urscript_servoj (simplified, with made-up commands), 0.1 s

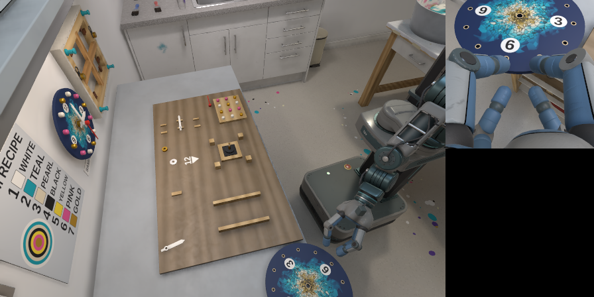R joints -77 63 32 122 -15 -31 119, 599 369 26, 74 41 -53, 2 -80 -60, 42, tips 0 -30 157, 30 0 157, 0 31 157, -30 0 157. Torso joints 543. Base. Camera 967 509 839, -15 -62 -77, -95 31 -6
servoj([-1.3499, 1.0984, 0.5658, 2.1346, -0.2532, -0.5403, 2.0855])
rq_move(189)
set_thumb([0.000, -0.030, 0.157])
set_index([0.030, 0.000, 0.157])
set_middle([0.000, 0.031, 0.157])
set_ring([-0.030, 0.000, 0.157])
set_torso([0.543])
set_base([0.000, 0.000, 0.0000])

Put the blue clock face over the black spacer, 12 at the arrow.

servoj([-1.3378, 1.0681, 0.6213, 2.0780, -0.2354, -0.5421, 2.1041])
rq_move(188)
set_middle([0.000, 0.030, 0.158])
set_ring([-0.030, 0.000, 0.158])
